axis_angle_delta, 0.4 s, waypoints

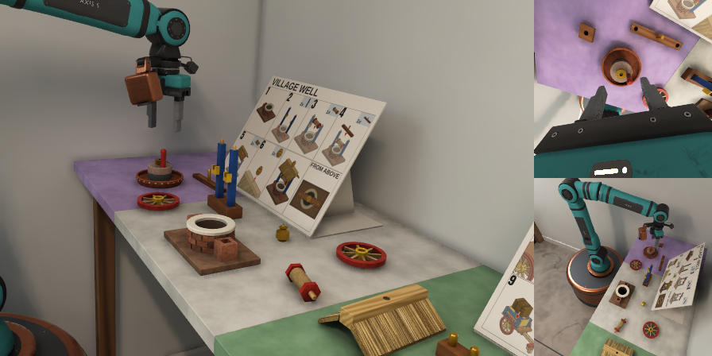R 513 13 144, 0 -1 -100, 46 -89 0, 60. Camera -80 -1075 396, 62 73 -29, 77 -63 8

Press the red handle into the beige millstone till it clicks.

position: 0.7 1.1 1.2; rotation: 0.86 0.42 0.28 0.2
